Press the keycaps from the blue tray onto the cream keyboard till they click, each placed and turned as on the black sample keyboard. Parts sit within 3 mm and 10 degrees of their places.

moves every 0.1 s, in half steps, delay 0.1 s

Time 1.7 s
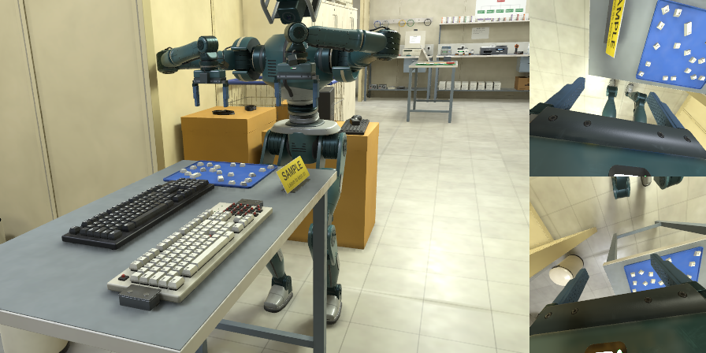C516 R450556692500600500591500459110e403518748 L525550623501600500409500541110e597506641

hold
B499503501
B496509504
B491517508
B487525511
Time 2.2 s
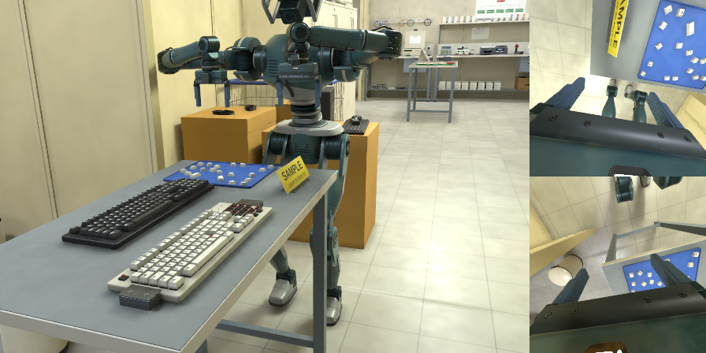C516 R454556691500600500592500460110e407518746 L530550623501600501408501540110e601506642

B485529513
B486529513
B487526512
B490520509
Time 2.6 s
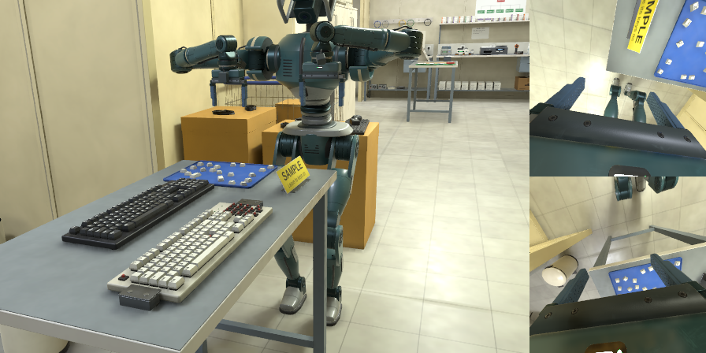C516 R469556689500600500593500463110e417518743 L547550623500600500407500537110e615506644

B494512506
B500505504
B506504509
B512509520
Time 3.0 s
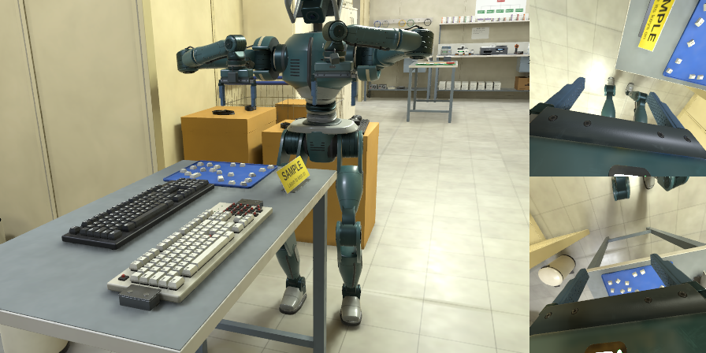C516 R475556687500600499594500465110e424518739 L554550623501600500406500535110e625506646

B518516532
B524522543
B530527552
B534531560
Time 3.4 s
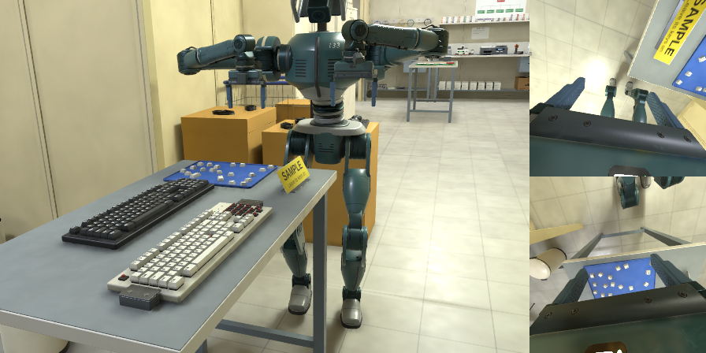C516 R486556670500600499597500474110e428518721 L571550613501600500403500526110e636506644

B537535567
B540538573
B542541576
B542541577
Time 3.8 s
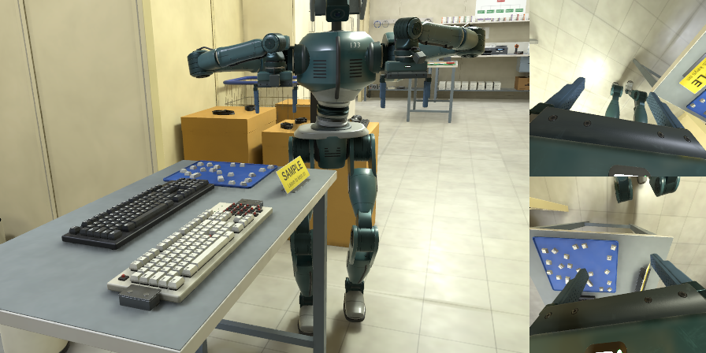C516 R513556637500600500600500494110e445518678 L607550599500600501400500506110e663506642

B542541578
B542540576
B540537572
B537534567
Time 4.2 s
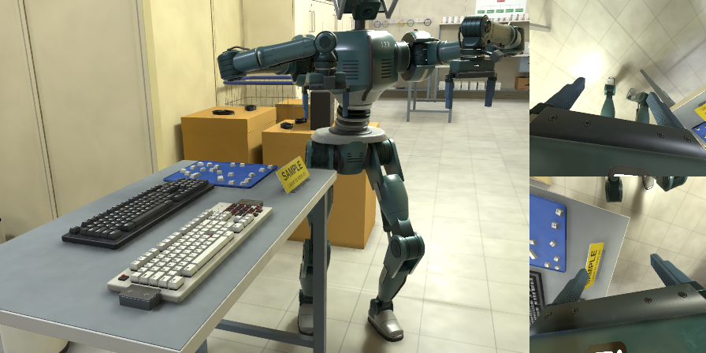C516 R555556605500600500598500519110e484518623 L656550592500600501402500481110e704506648

B532530559
B528526550
B523521541
B518516531
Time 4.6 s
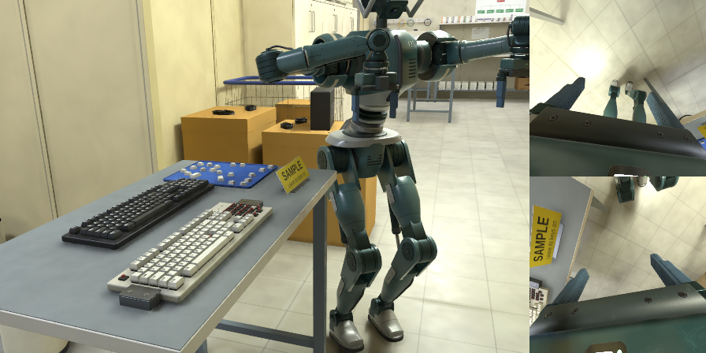C516 R584556592500600500594500534110e511518598 L686550594500600501406500466110e724506657

B511510520
hold
B504501497
B510501488
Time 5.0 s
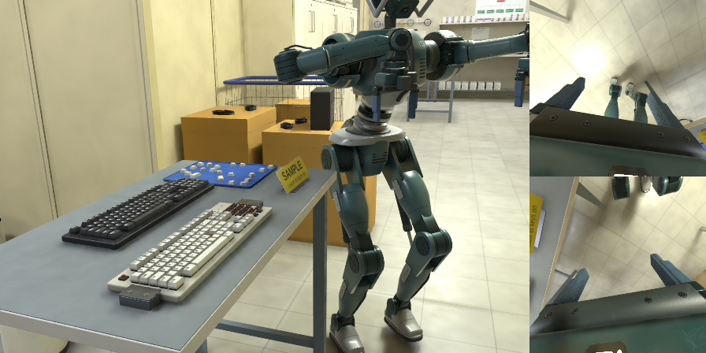C516 R591556589500600500593500537110e518518593 L693550595500600501407500463110e729506659

B518504480
B526506472
B533508464
B539508457
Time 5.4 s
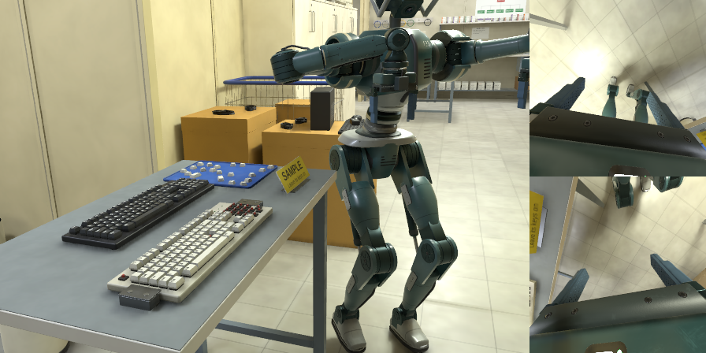C516 R588556582500600499596500529110e516518592 L690550580500600501404500470110e732506641

B545509451
B551510444
B556511438
B560511433
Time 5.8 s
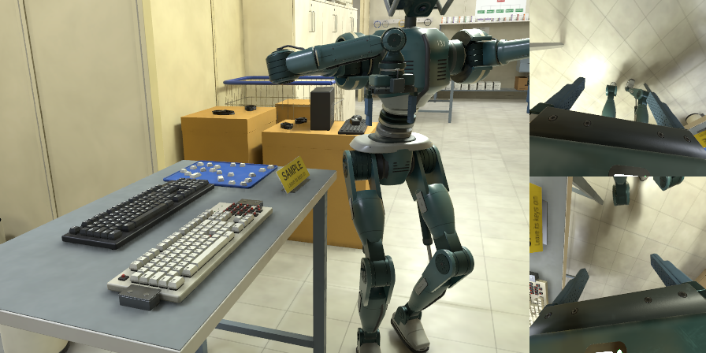C516 R582556569500600499599500514110e512518590 L683550550500600501401500486110e733506603

B565511428
B568512424
B571512421
B573512420
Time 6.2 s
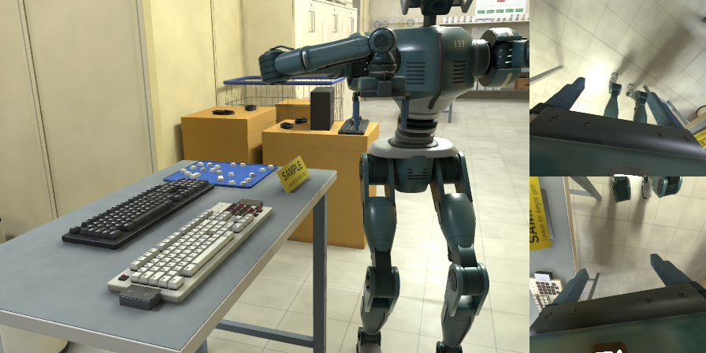C516 R570556552500600499600500492110e506518588 L664550512500600501400500508110e725506553

B574512419
B573513419
B572513419
B571512421
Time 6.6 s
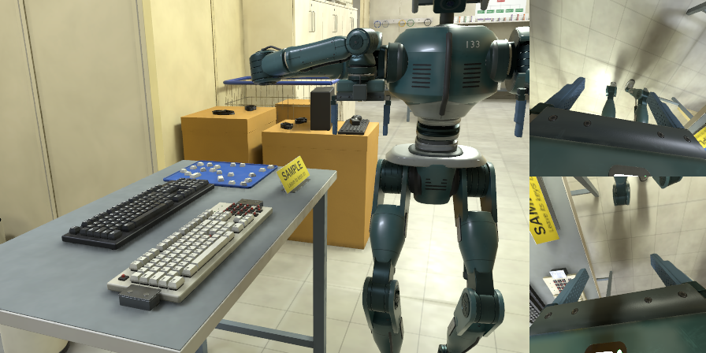C516 R555556539500600499596500471110e501518588 L639550480500600501404500528110e710506514

B569511423
B567511425
B563511430
B558511435
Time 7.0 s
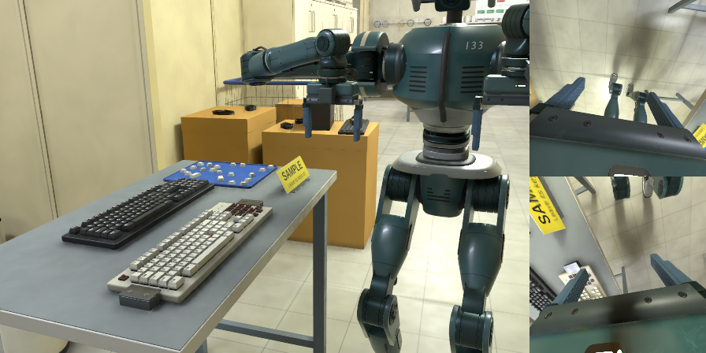C516 R534556528500600500586500449110e493518589 L601550450501600501414500551110e674506461

B553511441
B547510447
B541508454
B535507461
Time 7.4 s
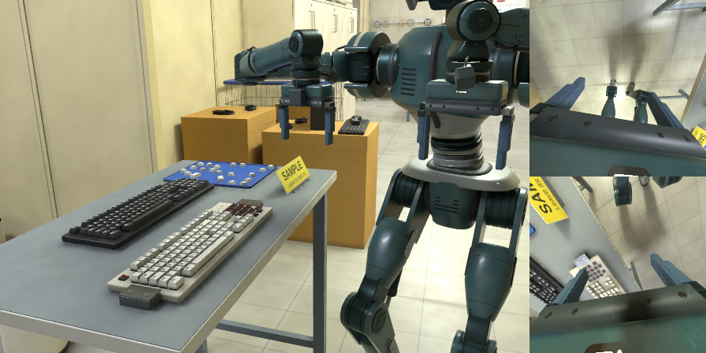C516 R520556524500600500576500436110e489518590 L573550436501600501423500564110e647506435

B528506468
B521505476
B514503485
B507502493
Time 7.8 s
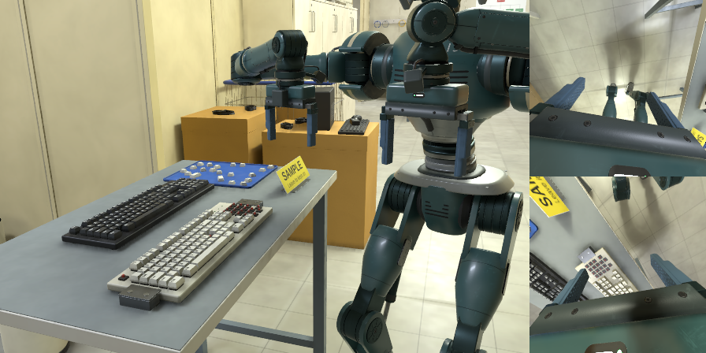C516 R514556523500600500572500430110e488518591 L560550432501600500428500569110e635506426

hold
hold
hold
hold
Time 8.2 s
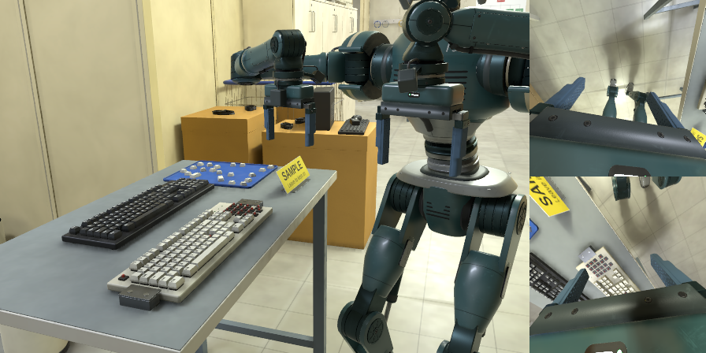C516 R513556523500600500571500430110e487518591 L559550432501600500429500570110e633506424

R490504509500504500460
R480508522501510498460
R468512537503516499460
R455516546503522497460
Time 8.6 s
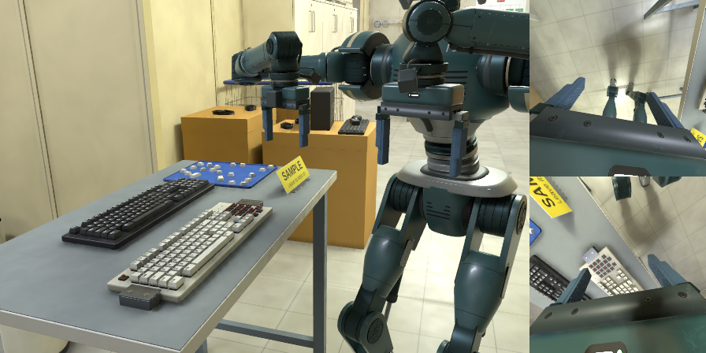C516 R510557526500600500568500427097e488518594 L559550432501600500428500570110e633506424

R437520563503530497460
R424526581502538494460
R415530593502544494460
R409532597504546495460
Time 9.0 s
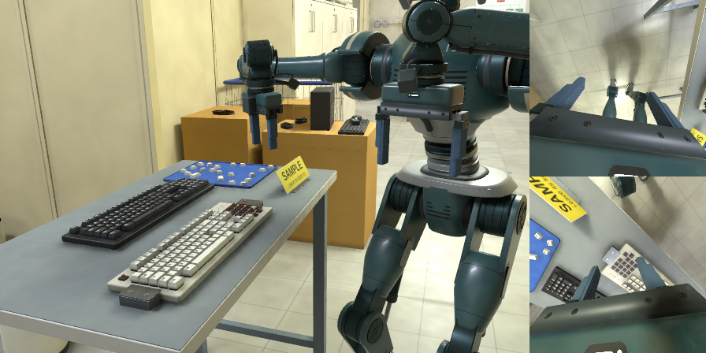C516 R496562540504600501549499413061e493519610 L559550432501600500429500570110e633506424

R406532598504546495467
R406532598502546494500
R405534600502546494500
R405534600502546494500
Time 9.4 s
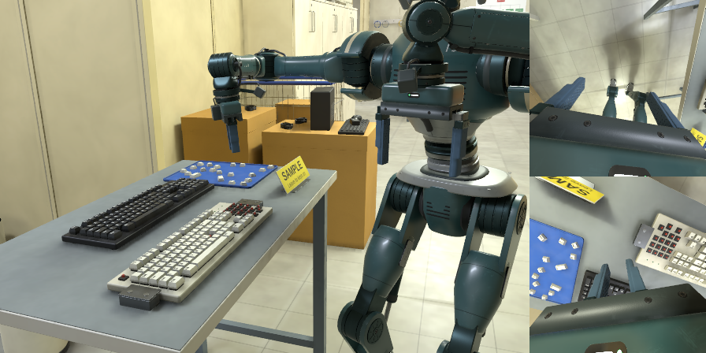C516 R474569563510600501513500401024e504518629 L559550432501600500429500570110e633506424

R405534600502546494500
R406532598500546494500
R408532598500546494500
R408534598500546496500
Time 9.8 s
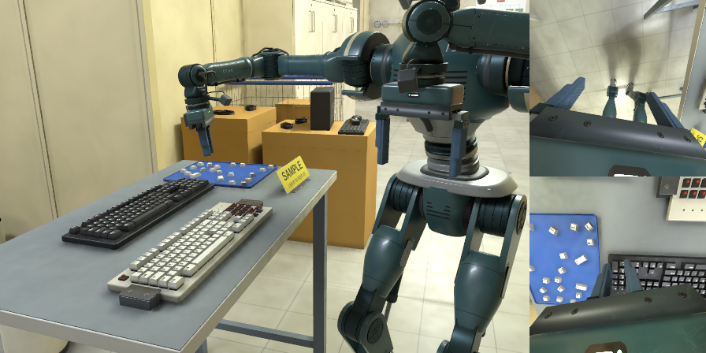C516 R454576584515599497479500402024e506518631 L559550432501600500429500570110e633506424

R413532590500544496500
R420528580500540496500
R436522562499532497500
R453518546498522499500
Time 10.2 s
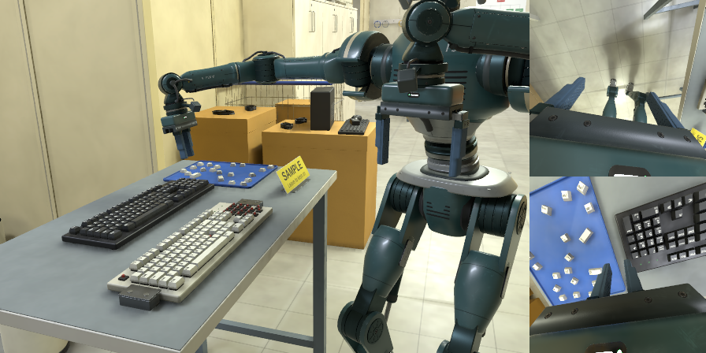C516 R438582601517598491452500412024e501521625 L559550432501600500429500570110e633506424

R469512528500514500500e480502475
R482506512500508500500
R490500503
hold
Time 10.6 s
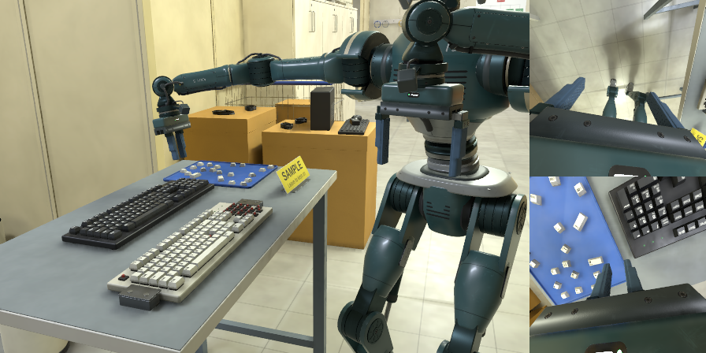C516 R434584606517598489445500416024e498521621 L559550431501600500429500570110e633506424

hold
hold
hold
R509506499501508503500
R521510502500516504500
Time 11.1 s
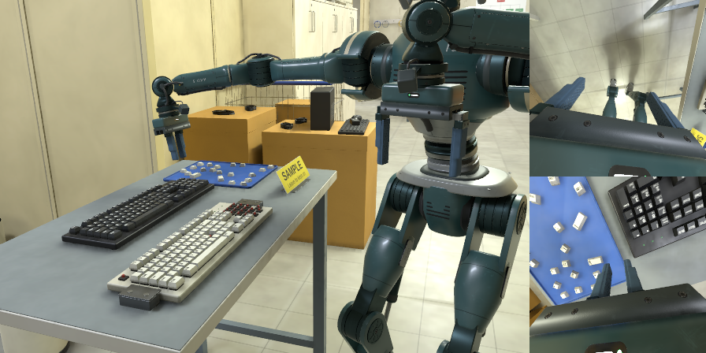C516 R434584605516598489445500416024e499521622 L559550432501600500429500570110e633506424

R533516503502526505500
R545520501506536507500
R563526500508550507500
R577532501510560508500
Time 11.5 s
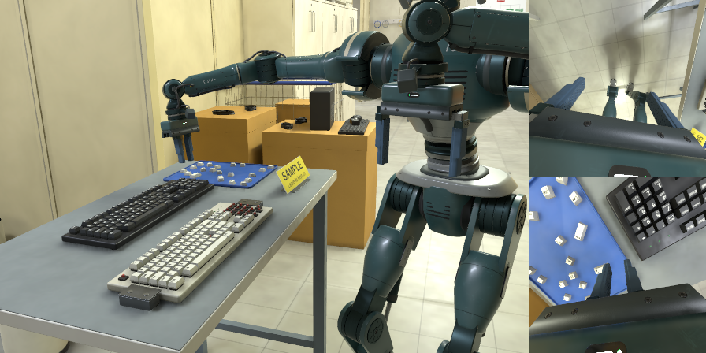C516 R440587606511599489432500427024e505519630 L559550432501600500429500570110e633506424

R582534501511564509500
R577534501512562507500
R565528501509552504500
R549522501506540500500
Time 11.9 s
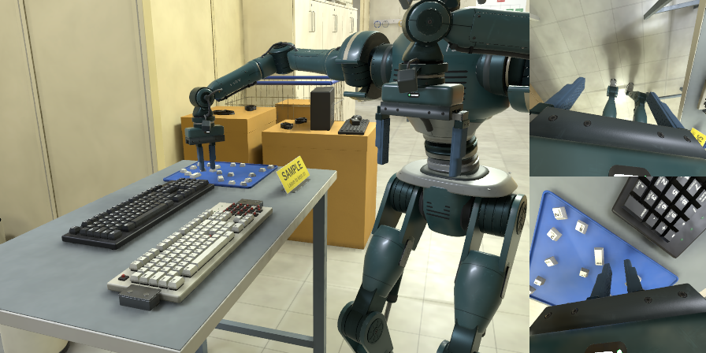C516 R458595606501600496405499468024e519512643 L559550432501600500429500570110e633506424

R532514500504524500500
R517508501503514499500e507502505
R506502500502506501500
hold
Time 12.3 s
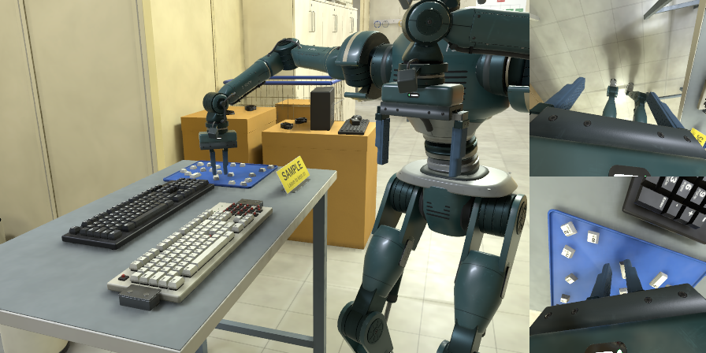C516 R464597606500600499401500484024e521511644 L559550432501600500429500570110e633506424

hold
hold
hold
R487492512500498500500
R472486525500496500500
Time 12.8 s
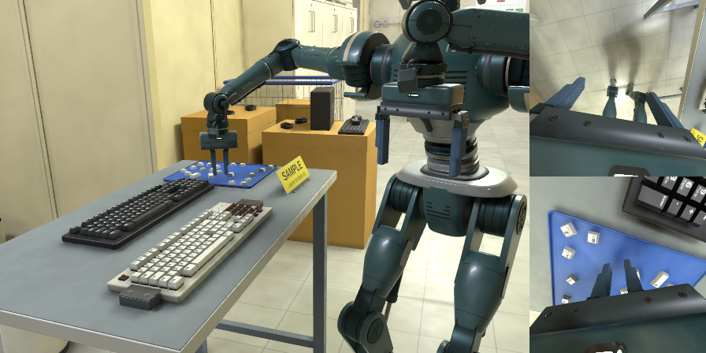C516 R463597606500600499401499484024e521511644 L559550432501600500429500570110e633506424

R461490536500496500500
R459500537500496500500
R469506528500496500500
R482508517
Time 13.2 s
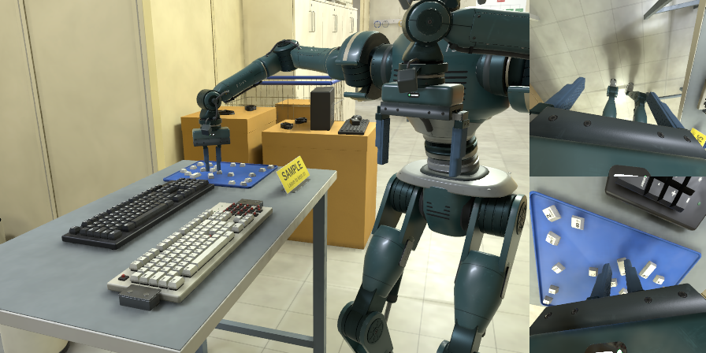C516 R457595613500600499402499481024e519512643 L559550432501600500429500570110e633506424

R493506506
hold
hold
hold
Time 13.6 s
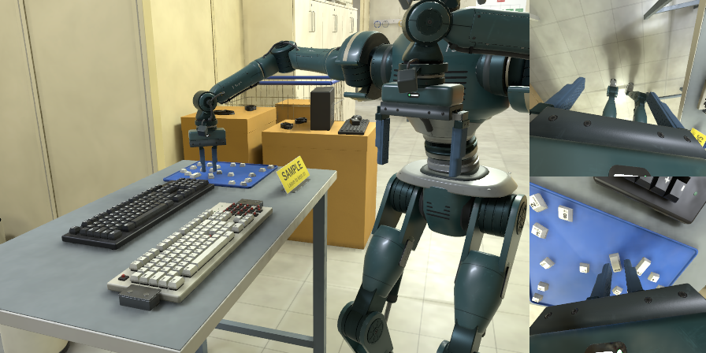C516 R454597615500600499402499480024e518512642 L559550432501600500429500570110e633506424

hold
R503500503
R505502504500502500500
R506510502
R504518502500502500500
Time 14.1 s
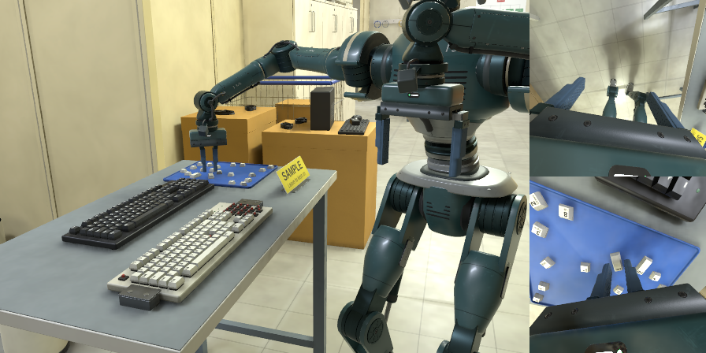C516 R455597615499600499402499481024e518512642 L559550432501600500429500570110e633506424

R502522501
R500520500
R500514500
R500508500
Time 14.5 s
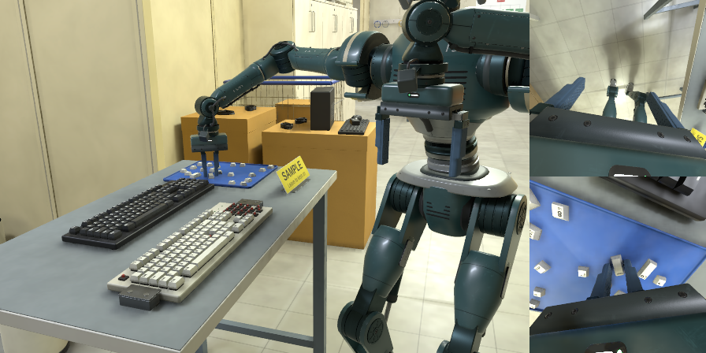C516 R455601615500600499402499482024e517513642 L559550432501600500429500570110e633506424

hold
hold
R498500499500500500490
hold
hold
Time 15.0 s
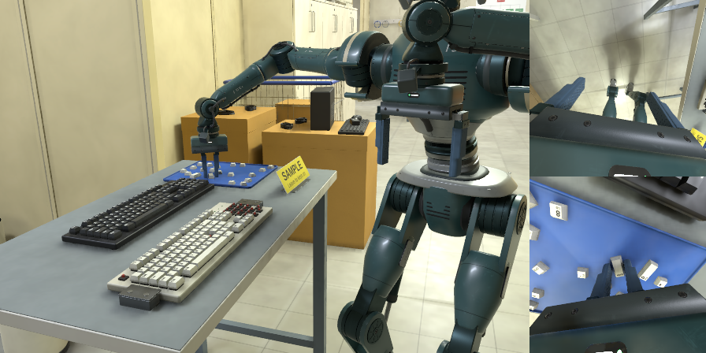C516 R455602615500600499402500482019e517513641 L559550432501600500429500570110e633506424

hold
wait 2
R500484500
R502468496
R512462477500492500500
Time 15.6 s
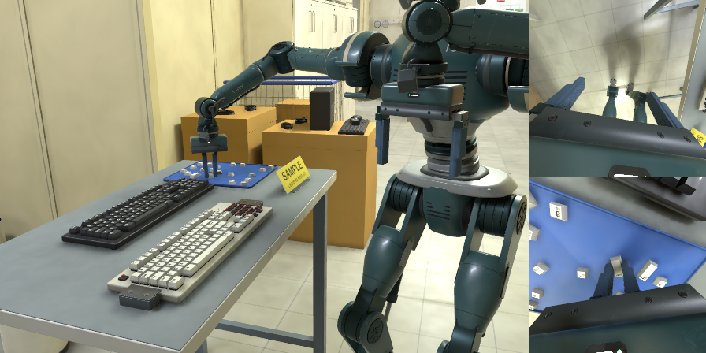C516 R455600615499600499402499482017e518512642 L559550432501600500429500570110e633506424

R520468450500482500500
R533474420500474500500e498504499
R542476398501468498500e492508494
R548476382500462500500e483512489
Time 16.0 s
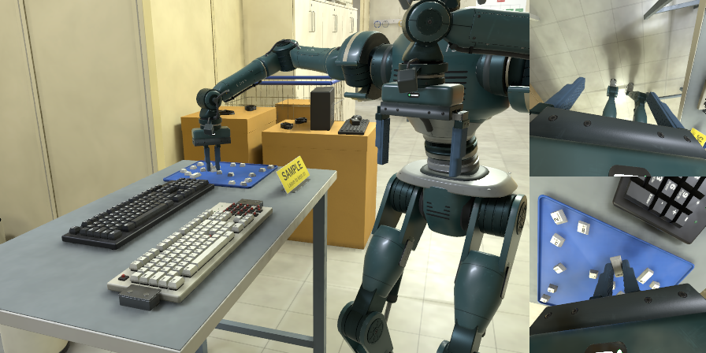C516 R460593603499600499405499468017e518512642 L559550432501600500429500570110e633506424

R552480374500458500500
R552484372500458500500
R555488371501458498500
R554490373499458497500
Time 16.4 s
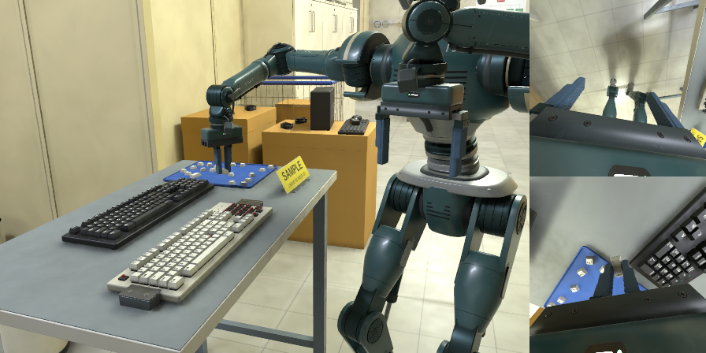C516 R471589577499600500419499441017e510516636 L559550432501600500429500570110e633506424

R553492370498460499500
R553496370498460499500
R554498373500460500500e439534410
R549502380500460500500e445528402
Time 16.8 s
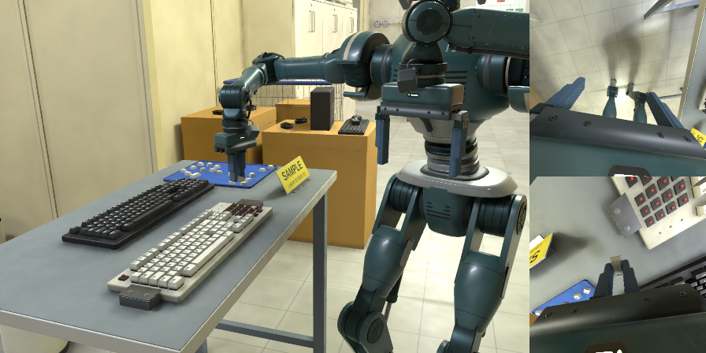C516 R483588550500600500440500420017e498524620 L559550432501600500429500570110e633506424

R544506393500464500500
R537510416500472500500
R528510436498480499500
R516510461498488499500
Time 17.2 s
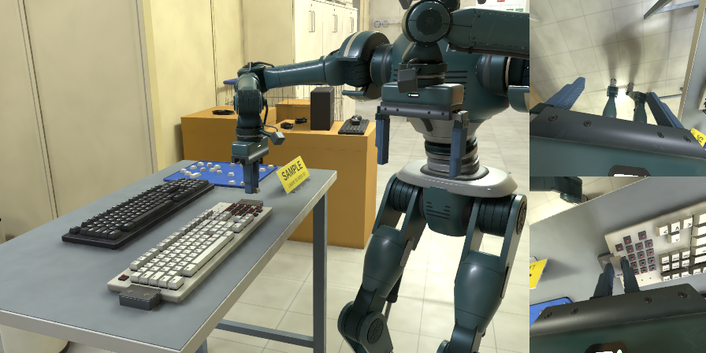C516 R491589531500600500459500409017e491528605 L559550431501600500429500570110e633506424

R508510480500492500500
R503506493
hold
hold
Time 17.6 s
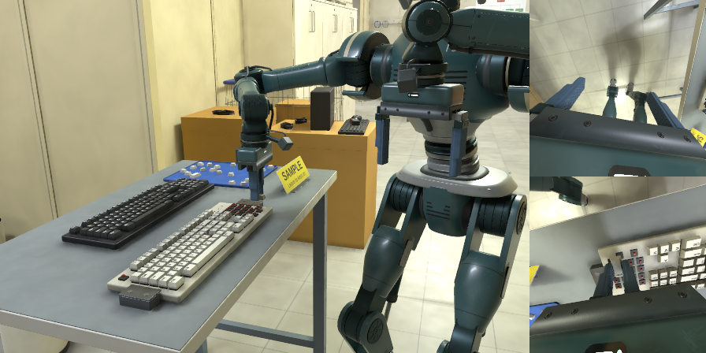C516 R493590525500600500465500406017e490530600 L559550432501600500429500570110e633506424

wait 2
R503508510498500499500
R502514520498502499500
R502514520
R502510512
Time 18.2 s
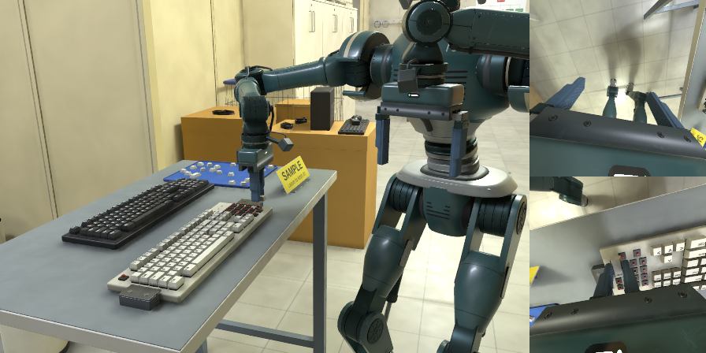C516 R493592527500600499464499407017e491530602 L559550431501600500429500570110e633506424

hold
hold
hold
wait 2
R499510502
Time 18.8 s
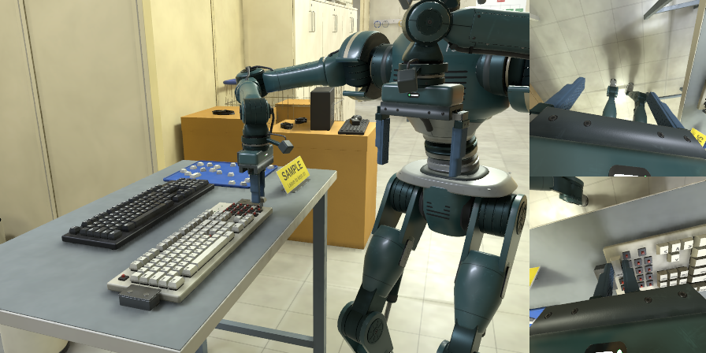C516 R494593529500600499464499407017e491530603 L559550432501600500429500570110e633506424

R499520502
R499516502
R500506500
hold
